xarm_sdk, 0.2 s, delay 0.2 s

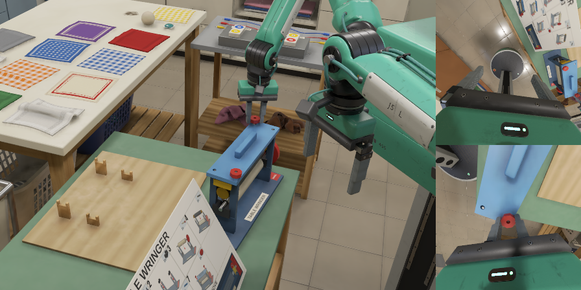R 188 -513 225, -1 -1 -100, 93 -38 0, 29. L 420 57 492, 0 0 -100, 0 -100 0, 110. Base. Camera 952 572 999, -42 -72 -55, -87 48 4
right.set_servo_cartesian([187.8, -513.0, 225.2, -180.0, 0.8, 67.9])
right.set_gripper_position(223)
left.set_servo_cartesian([420.1, 56.8, 492.2, -179.9, 0.2, 0.0])
left.set_gripper_position(850)
base.move(0.0, 0.0, 0.0)

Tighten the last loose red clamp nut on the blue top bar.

right.set_servo_cartesian([188.7, -512.8, 223.2, -180.9, 0.5, 15.9])
right.set_gripper_position(0)
left.set_servo_cartesian([420.3, 56.6, 492.5, -180.0, 0.1, 0.0])
base.move(0.0, 0.1, 0.0)
